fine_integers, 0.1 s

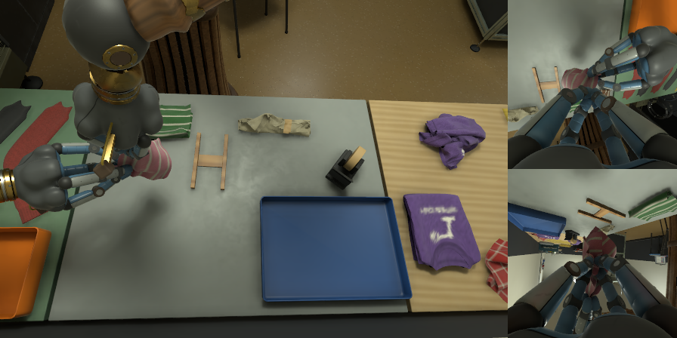R 662 8 218, -37 80 -47, -82 -4 57, 3, tips 0 -8 182, 13 3 181, 1 14 180, -10 0 182. L 644 46 310, 0 -29 -96, 70 -68 21, 0, tips 0 7 182, 11 0 180, -1 -13 180, -9 -2 182. Base. Camera 890 266 800, -37 7 -93, 1 100 7
66221,822,21844,-15268,20012,14691,276,0,-786,18176,1328,339,18087,141,1450,17962,-993,42,18232,64437,4627,30950,26471,10890,-1579,13,0,683,18224,1092,-3,18038,-118,-1290,17979,-888,-237,18227,0,0,0

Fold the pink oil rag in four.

65363,-551,25175,-15297,19977,14782,0,0,2262,16180,-2727,43,15189,46,-2179,15309,3081,26,15064,63487,3214,34280,26487,10875,-1640,0,0,-2520,16213,-2731,-12,15144,26,2417,15243,3213,-46,15118,4,2,0
